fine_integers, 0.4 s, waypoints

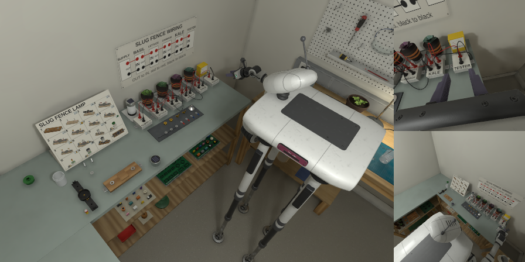R 692 -401 1020, 83 -2 -56, -3 -100 -1, 40. Base. Camera -95 968 2166, 39 -53 -76, -74 -67 9
69215,-40097,101960,27670,-541,14675,4033,0,0,0

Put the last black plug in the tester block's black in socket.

67545,-40100,103650,27713,-496,14687,4032,2,-9,-3
